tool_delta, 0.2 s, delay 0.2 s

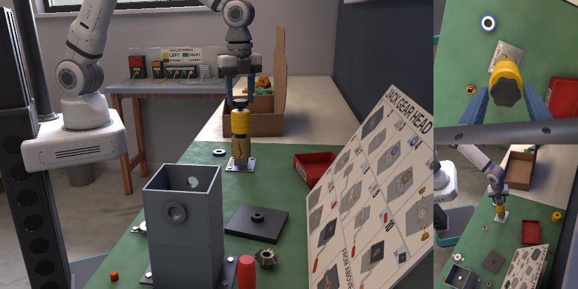R 57 222 969, 0 100 0, 96 0 27, 49. Camera 421, -1 34 94, 100 4 0

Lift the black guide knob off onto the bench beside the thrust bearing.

R500500501500500606500
